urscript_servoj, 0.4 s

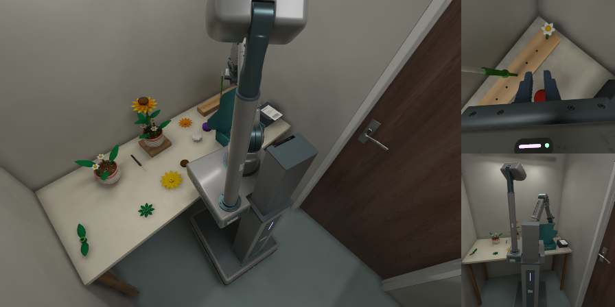R joints 27 34 -2 112 -25 5 31, 566 -287 181, 40 -28 -87, -57 -82 0, 18. Torso joints 601. Base. Camera -379 415 1019, 48 -38 -79, -54 -84 8
servoj([0.4647, 0.5969, -0.0354, 1.9495, -0.4440, 0.0936, 0.5468])
rq_move(214)
set_torso([0.601])
set_base([0.000, 0.000, 0.0000])

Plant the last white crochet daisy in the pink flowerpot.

servoj([0.5604, 0.8223, -0.0100, 1.7410, -0.4646, 0.0257, 0.4953])
set_base([0.000, 0.000, 0.0001])
